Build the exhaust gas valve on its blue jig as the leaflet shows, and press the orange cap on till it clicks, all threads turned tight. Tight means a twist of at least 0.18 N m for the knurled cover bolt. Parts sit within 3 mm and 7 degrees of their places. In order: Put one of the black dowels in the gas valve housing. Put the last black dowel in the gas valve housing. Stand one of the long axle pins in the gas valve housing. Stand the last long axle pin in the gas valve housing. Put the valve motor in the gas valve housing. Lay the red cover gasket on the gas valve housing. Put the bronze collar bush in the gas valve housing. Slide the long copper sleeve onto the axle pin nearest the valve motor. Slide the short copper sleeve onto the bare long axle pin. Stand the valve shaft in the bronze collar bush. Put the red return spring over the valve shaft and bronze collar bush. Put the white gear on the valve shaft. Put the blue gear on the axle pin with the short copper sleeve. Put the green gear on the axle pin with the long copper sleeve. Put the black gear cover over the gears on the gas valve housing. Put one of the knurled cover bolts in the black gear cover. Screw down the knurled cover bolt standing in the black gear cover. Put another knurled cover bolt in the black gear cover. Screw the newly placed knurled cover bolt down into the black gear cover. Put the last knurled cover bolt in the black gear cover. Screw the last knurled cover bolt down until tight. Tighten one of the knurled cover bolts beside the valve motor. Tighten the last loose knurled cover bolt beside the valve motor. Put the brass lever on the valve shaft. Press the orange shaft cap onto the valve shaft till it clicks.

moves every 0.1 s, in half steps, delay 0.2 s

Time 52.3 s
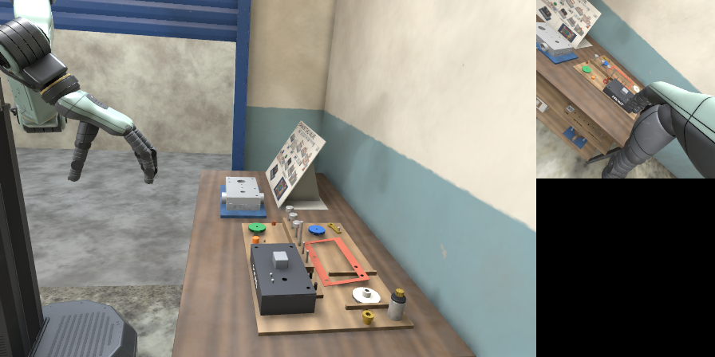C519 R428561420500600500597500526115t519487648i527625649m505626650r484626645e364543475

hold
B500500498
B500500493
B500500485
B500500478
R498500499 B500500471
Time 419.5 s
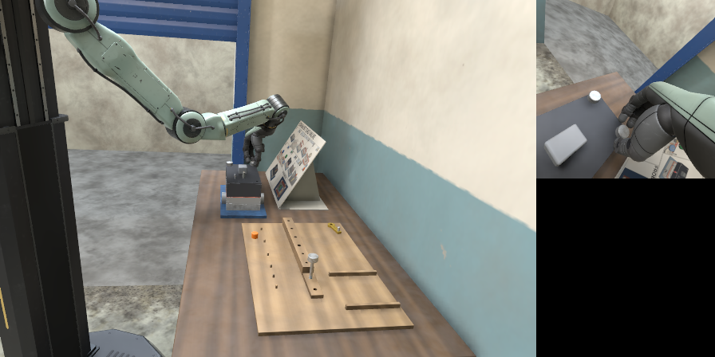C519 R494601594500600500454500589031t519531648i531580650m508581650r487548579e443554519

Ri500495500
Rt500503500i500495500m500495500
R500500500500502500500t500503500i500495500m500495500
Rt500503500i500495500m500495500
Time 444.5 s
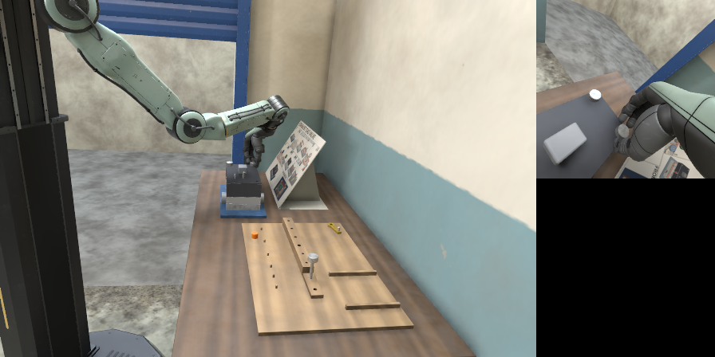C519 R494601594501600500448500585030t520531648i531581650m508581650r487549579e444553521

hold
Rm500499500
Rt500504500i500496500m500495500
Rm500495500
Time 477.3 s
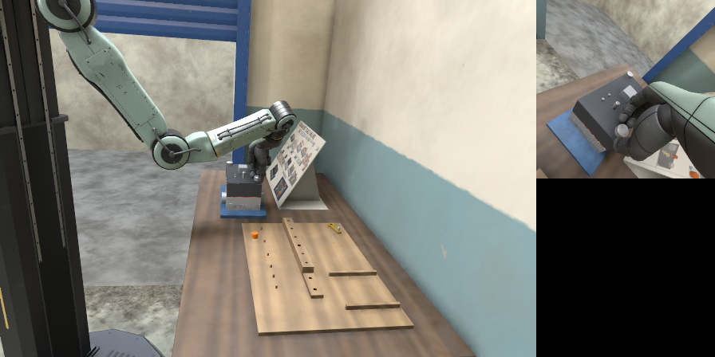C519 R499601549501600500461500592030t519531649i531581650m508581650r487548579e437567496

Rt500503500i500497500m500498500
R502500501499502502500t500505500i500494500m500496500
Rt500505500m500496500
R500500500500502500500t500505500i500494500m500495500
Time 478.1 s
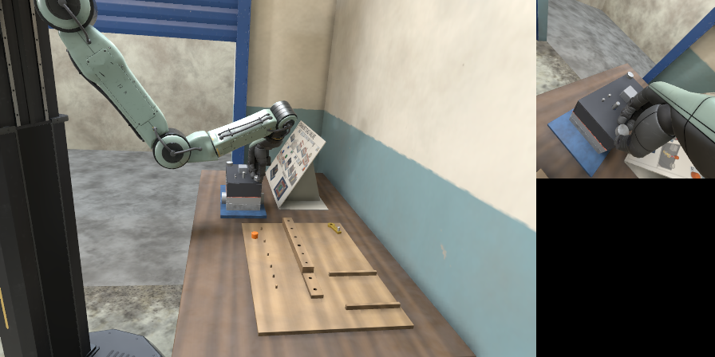C519 R499601549500600500462500592019t519536649i531573651m508574650r487548579e438567496

R501500498500542500500t501515496i498494497m500496497r500500497
R500500500500574500500t502518495i498491497m499493497r500500496
R498500499501586498500
R499500502501586498500r500500497
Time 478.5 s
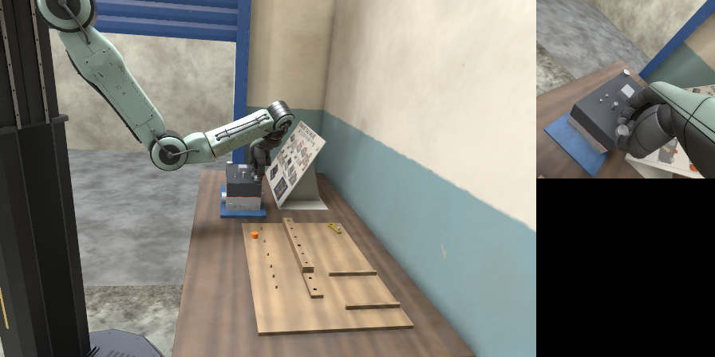C519 R499601549500600500476500597016t519537648i531572650m508573649r487548578e434569495

R499500502500584500500r500500497
R500500500500578500500r500500497
R500500500499574497500r500501497
R500500500499574497500
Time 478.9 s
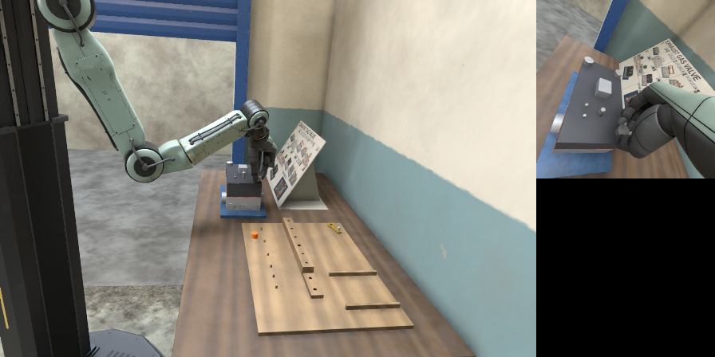C519 R499601549499600500540501592015t519538648i531571650m508573649r487548574e418577491

R500500500501572498500r500501497
R500500500500570500500
R500500500498570499500r500501498
R500500500498570499500
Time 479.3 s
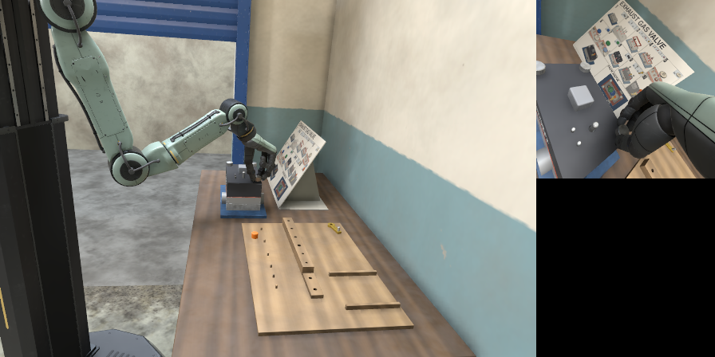C519 R499601549500600500583500556015t519538648i531572650m508573649r487550570e409580491

R500500500498572499500r500502499
R500500500500574500500
R500500500500576500500
R500500500499580502500
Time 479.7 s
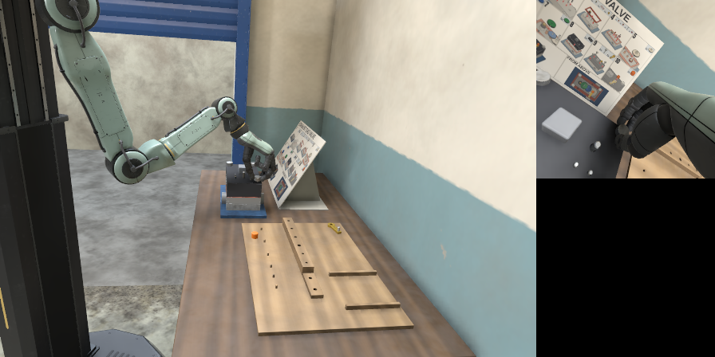C519 R499601549500600500600500505015t519538648i531572650m508573649r487551568e407579495

R500500500499584502500
R500500500497578501500
R500498500497546501500
hold
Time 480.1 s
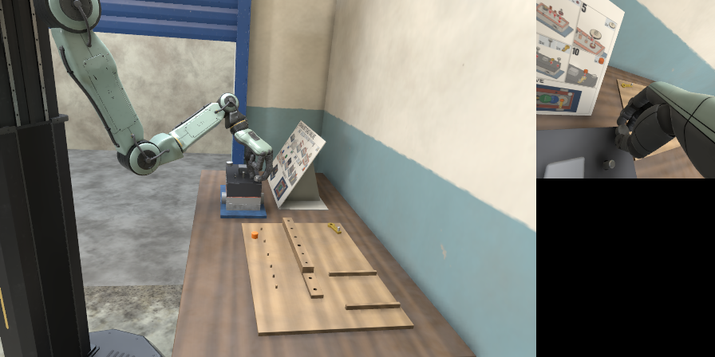C519 R499601549500600501585500447015t519538648i531572650m508573649r487552568e413575506

R499498497500502500500
hold
hold
R500500500500498500500t501511497i499494498m500496498
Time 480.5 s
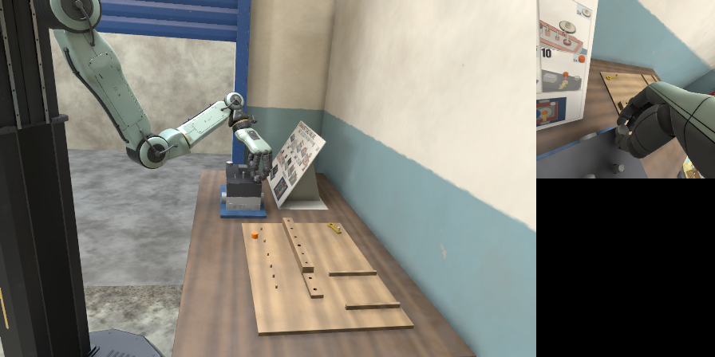C519 R499601549500600500572500430015t519538648i531572650m508573649r487552568e417573510

R500500500500496500500t500503499i500498499m500499499
R498498499500494500500t500499500i500501500m500501500
R500500500500486500500
R500500500502458501500t500499500i499501500m500501500
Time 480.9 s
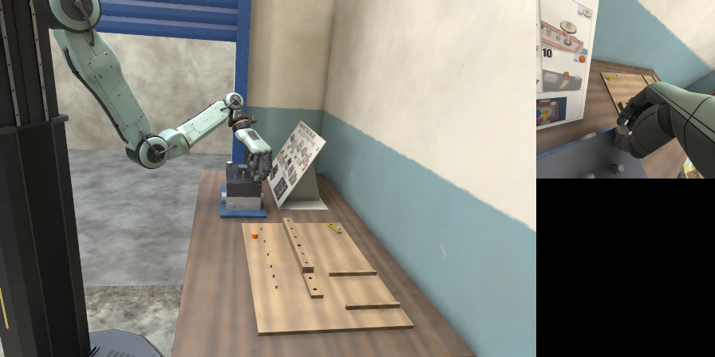C519 R499601549500600500573499432017t519537648i532572650m508573649r487552568e417573510

R498500499501428503500i500501500m500501500
R499500497500418500500t500497500i500503500m500503500
R501500498501420498500t500495500i500508500m500506500r500498504
R500500500501422498500i500507499r500497507
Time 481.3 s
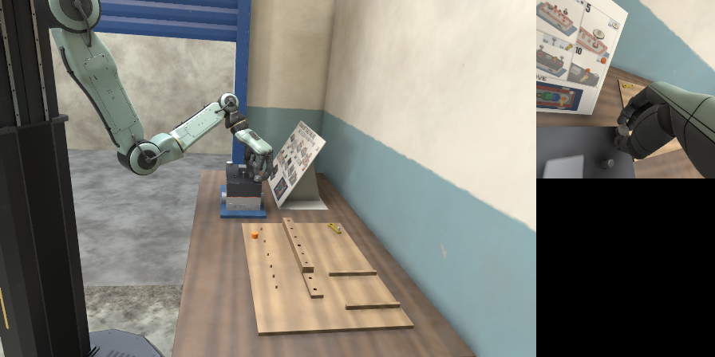C519 R499601549499600499593501464020t519536648i531575650m508575649r487552568e412576504

R500500500503424499500t500498500i500504500r500497508
R500500500502428501500r500499506
R501500498502430501500i500499500r500500504
R500498500503428499500r500500503
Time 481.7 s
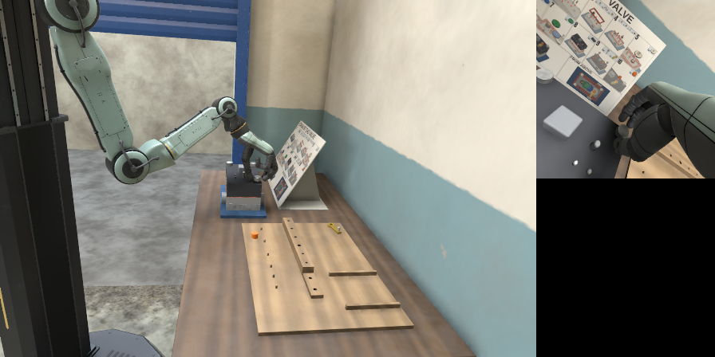C519 R499601549500600499598500522031t519531648i531582650m508580649r487548576e407580494

R500500500503428499500
R501500498502426501500
R501500498502426501500
R500500500502426501500
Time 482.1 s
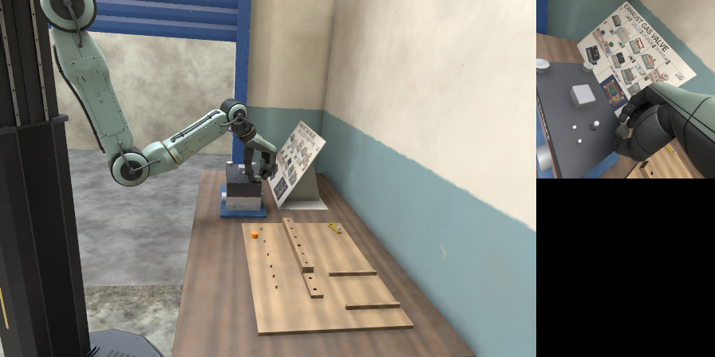C519 R499601549501600499572500569031t519531648i531581650m508581649r487548579e409580491

R500500500499422502500
R502498501499418502500
R503500499501416503500
R501500498501412503500
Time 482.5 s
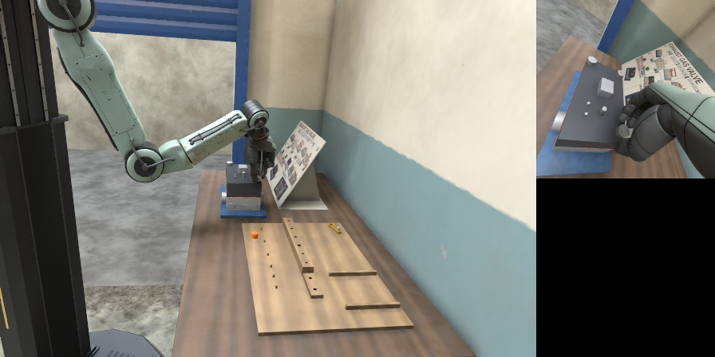C519 R499601549501600499522501598031t519531648i531581650m508581649r487548579e420576491

R500498500501420503500
R500496500501454503500
R500498500499486502500
hold
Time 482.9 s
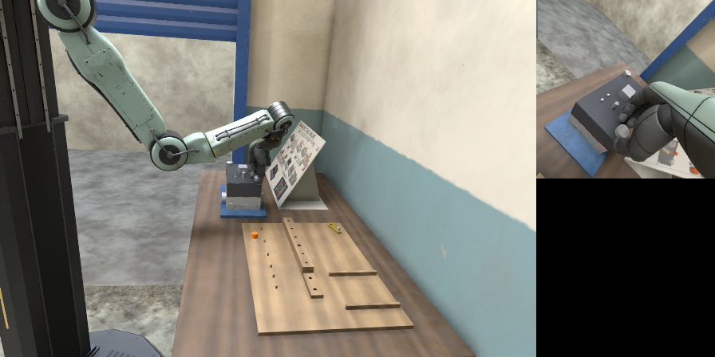C519 R499601549501600501463500593031t519531648i531581650m508581649r487548579e436568495

hold
Rt500502500i500498500m500499500
R500500500t500504500i500496500m500496500
Rt500504500
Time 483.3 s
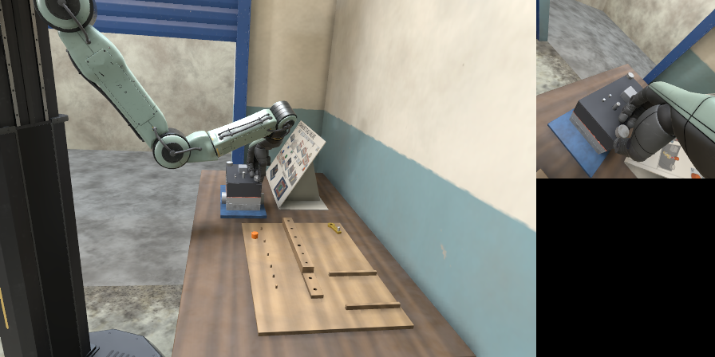C519 R499601549500600500461500592030t519531648i531581650m508581649r487548579e438567496

R498500499500502500500t500504500i500496500m500496500
Rt500503500i500496500m500496500
R500500500500502500500t500499500i500496500m500496500
R500500500500504500500i500496500m500496500
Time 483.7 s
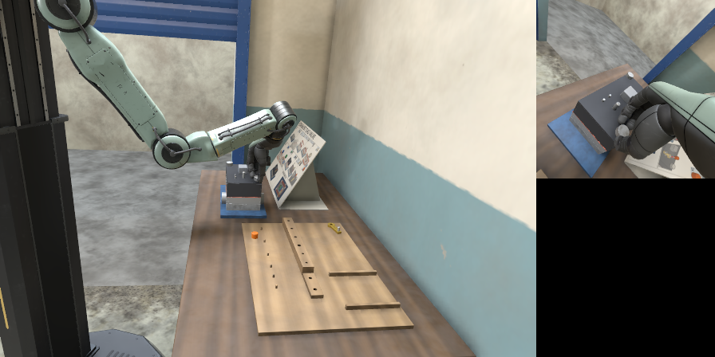C519 R499601549500600500462500592021t519535649i531576650m508576649r487548579e437567496

R500500500500510500500i500496500m500501500
R500500500500542500500t500501500i499500500m501500500
R500502500500574500500t501507499i499498499m500497499r500500499
R499500497500586500500t501513497i499496498m500494498r500500496
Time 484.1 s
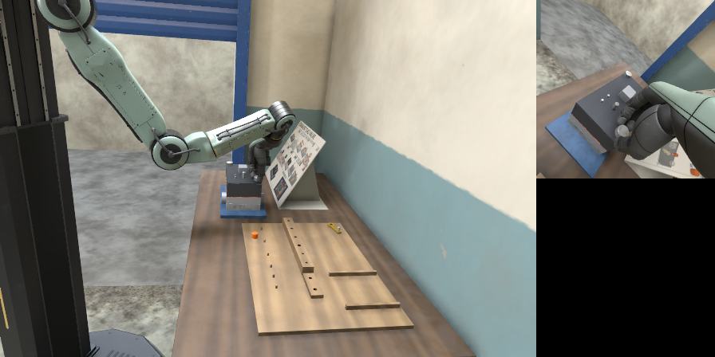C519 R499601550500600500469500595020t519534649i531572650m508574650r487548579e437568496

R498500499500586500500t502516495i499492497m499492497
R500500500501582498500t502514496r500500496
R500498500499578497500t502514496i498492498m500491497r500500497
R500498500499576497500m500492497r500500497
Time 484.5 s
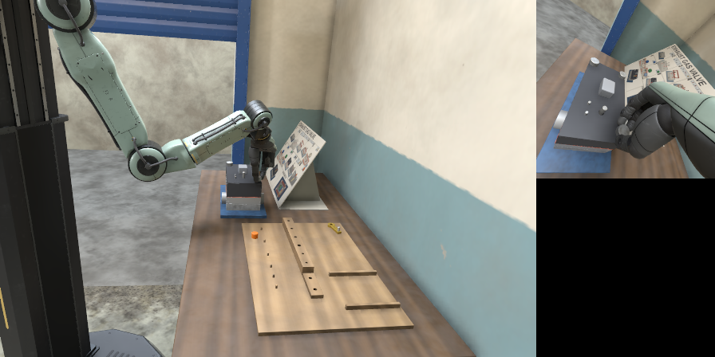C519 R499601549499600500532501595016t519538648i531572649m508573650r487548576e422575491

R500500500501574498500r500501497
R498500499500572500500r500501497
R500500500498572499500
R500500500498572499500r500501497
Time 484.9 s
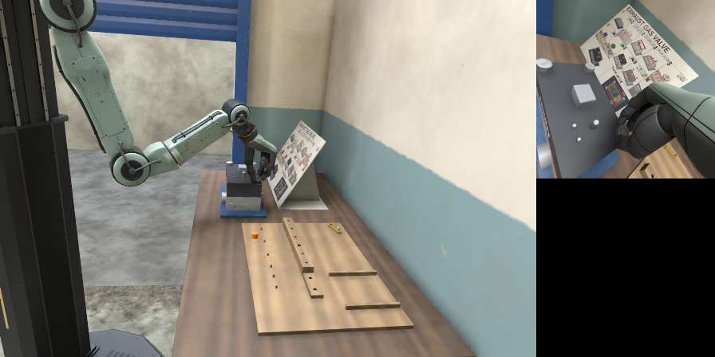C519 R499601549500600501579500562015t519538648i531572650m508572650r487549572e410579491

R498500499498570499500
R500500500498572499500
R500500500500574500500r499502499
R498500499499576502500
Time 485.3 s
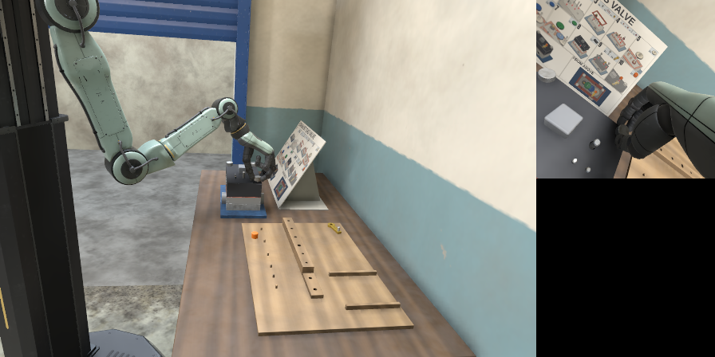C519 R499601549500600500599500512015t519538648i531572650m508572650r487550568e407580494

R500500500499580502500
R500500500497582501500
R498498499497574501500
R498498499499544502500
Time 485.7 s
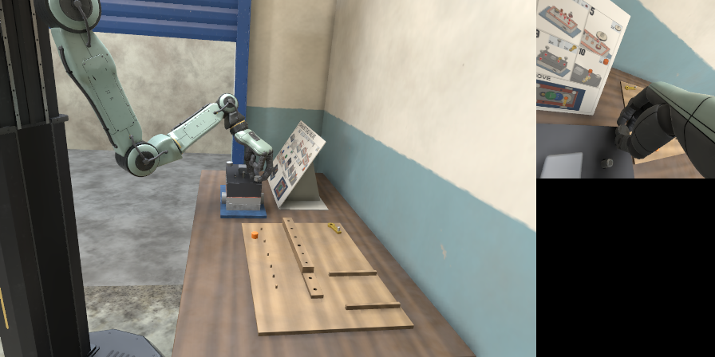C519 R499601549500600501589500454015t519537648i531572650m508572650r486552567e411577503

hold
R498498499500500500500
hold
Rt501509498i499494498m500495498
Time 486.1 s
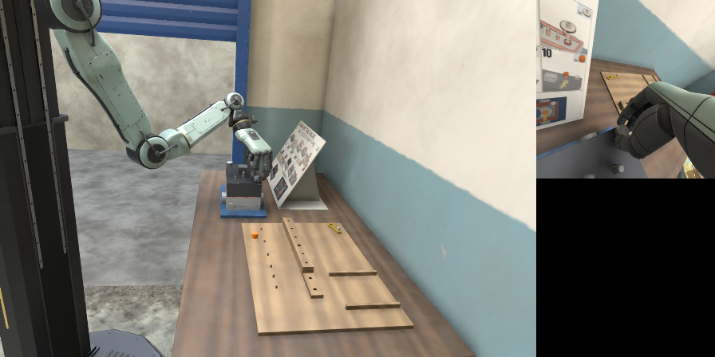C519 R499601549500600500572500431015t519537648i531572650m508572650r486552567e417573510

Rt500502500i500499500m500499500
R498500499500496500500t500499500i500501500m500501500
R498500499500492500500
R498500499500480500500t500499500i500501500m500501500
R500500500500452500500m500501500
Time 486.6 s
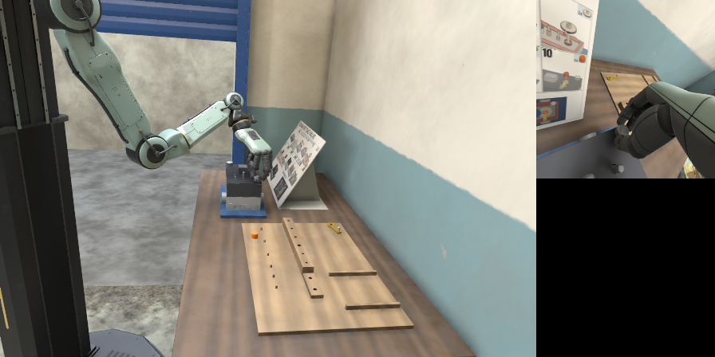C519 R499601549500600500573500432018t519536649i531573650m508573650r486552567e417573510

R500500500502426501500t500496500i499503500m500504500
R498500499502418501500t500495500i499508500m500508500r500498504
R500498500500420500500t500496500i500507499r501497508
R500500500501422498500t500499500i500504500m500503500r501497508
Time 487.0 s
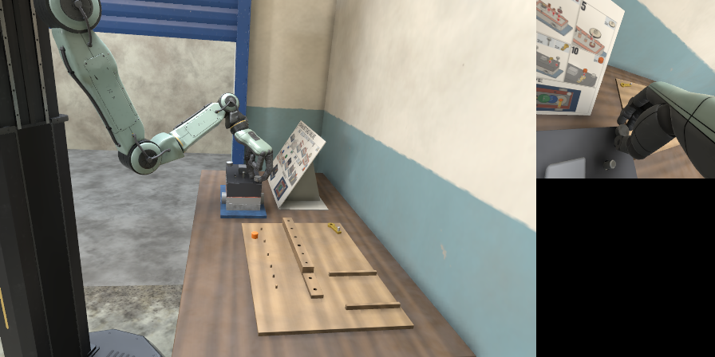C519 R499601549500600500592500460022t519534648i531575650m508575650r486552567e412577503

R501500498503426499500i501500500r500499506
R501498498503428499500i500499500r500500504
R500498500503428499500r500500503
R502498501503428499500
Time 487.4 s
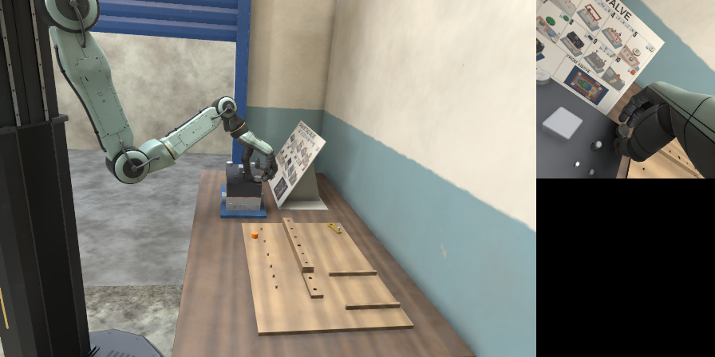C519 R499601549499600499598501518031t519531648i531581650m508581650r487549576e407580494

R503500499502428501500
R503500499502428501500
R500500500502428501500
R500498500502426501500
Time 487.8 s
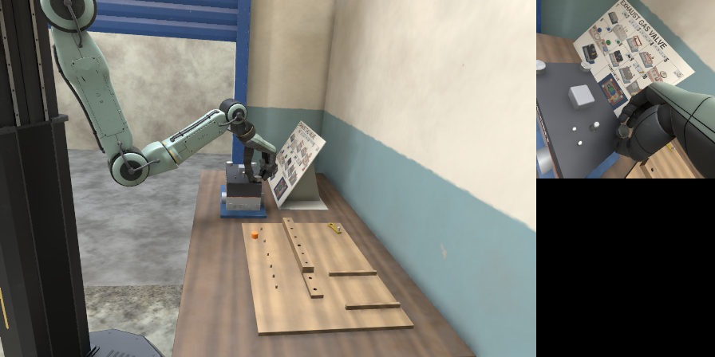C519 R499601549500600499575501566031t519531648i531581650m508581650r487549579e410579491

R501498498502422501500
R503498499502418501500
R502498501500414500500
R502498501499410502500
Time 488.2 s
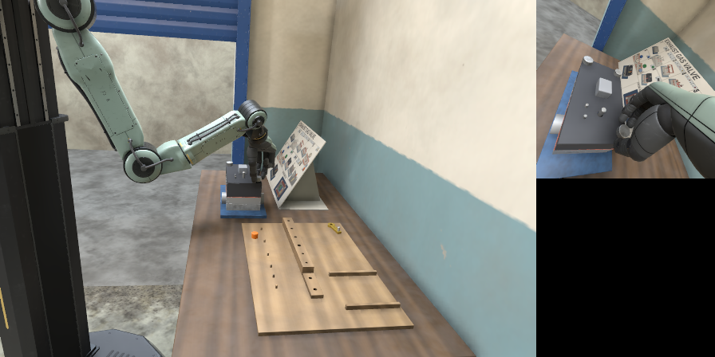C519 R499601549500600499527500596031t519531648i531581650m508581650r487549579e421576491

R503498499501426503500
R502496501501462503500
R500498500
R498498499500500500500
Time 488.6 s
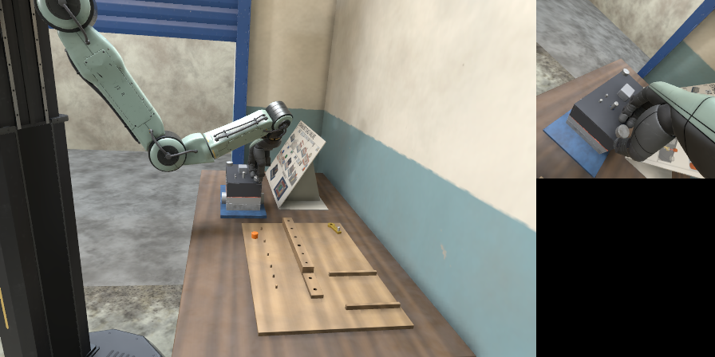C519 R499601549500600500466500594031t519531648i531581650m508581650r487549579e436568496

hold
hold
Rt500503500i500497500m500496500
Rt500504500i500495500m500495500
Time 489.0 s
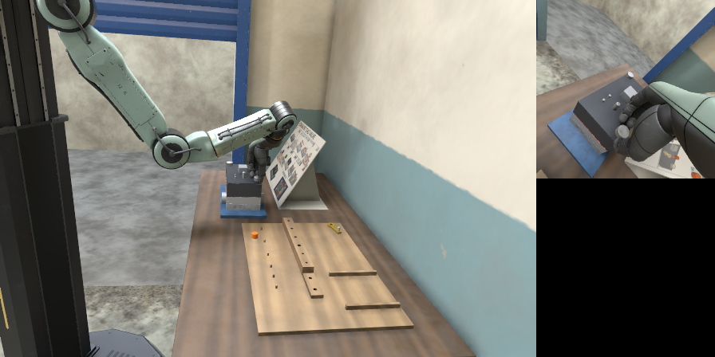C519 R499601549500600500462500593031t519531648i531581650m508581650r487549579e437567496

R500500500500502500500t500504500m500494500
Rt500504500i500495500m500494500
R500500500500502500500t500504500i500495500m500494500
R500500500500502500500t500499500i500495500m500494500
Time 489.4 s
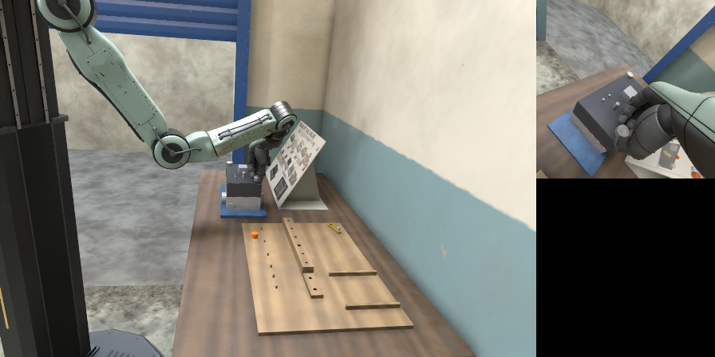C519 R499601549500600500463500593023t519535648i531576650m508576650r487549579e437567496

R500500500500504500500t500501500i500499500m500498499
R498500499500510500500t501508498i499498499m500497498r500500499
R499502497500542500500t501515496i499495498m500495497r500500496
R501502498500574500500t502518495i499493497m500492496
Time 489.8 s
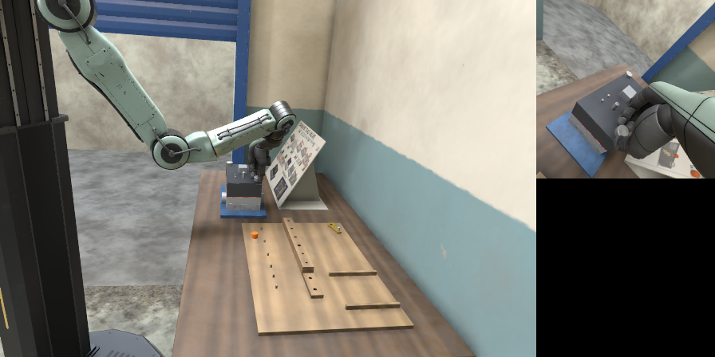C519 R499601550500600500465500594019t519534649i531572650m508572651r487549579e437567496

R498500499500586500500r500500496
R497500501501586498500i499492498m499491497r500500497
R499500502501584498500r500500497
R500500500500578500500r500501497
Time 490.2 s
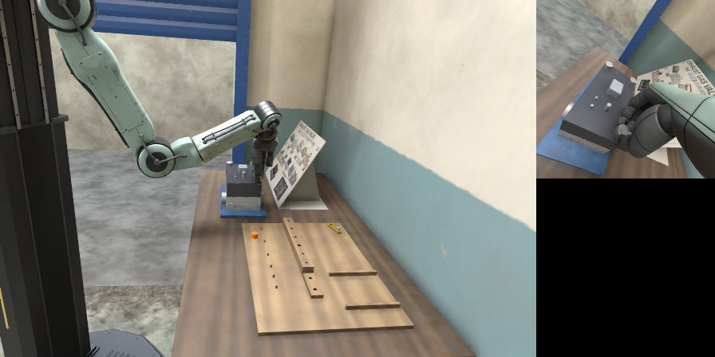C519 R499601549499600500510501599016t519538648i531572649m508573650r487549575e426574492

R500500500500576500500
R497500501499574497500m500491496r500501497
R497500501499572497500
R500502500498572499500r500501497
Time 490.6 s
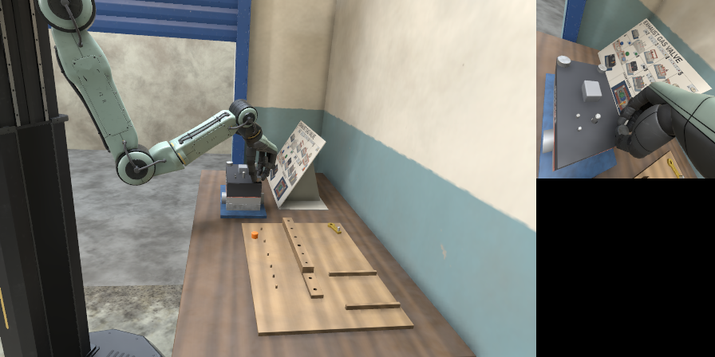C519 R499601549499600500565501576015t519537648i531572650m508572650r487550571e413579491

R500500500498572499500
R499500502498574499500
R499502502500574500500
R499500502500574500500
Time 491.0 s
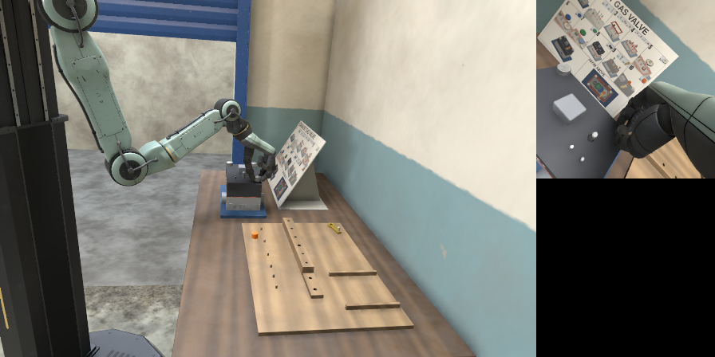C519 R499601549500600500595500531015t519537648i531572650m508572650r487551568e407580493

R500500500497576501500
R499502502497580501500
R499502502497584501500
R500500500499576502500
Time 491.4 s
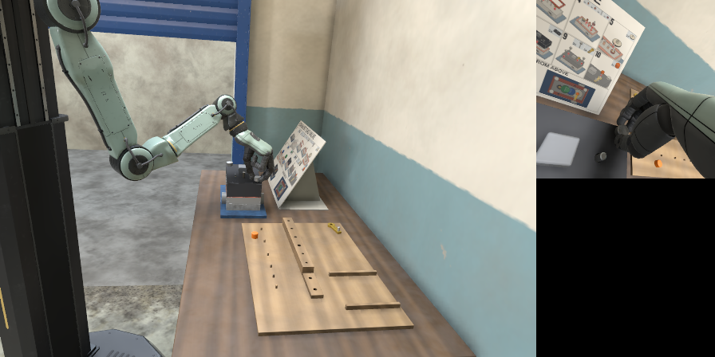C519 R499601549500600501597500474015t519537648i531572650m508572650r487551568e410578500

R500500500499542502500
R500500500497514501500
hold
hold
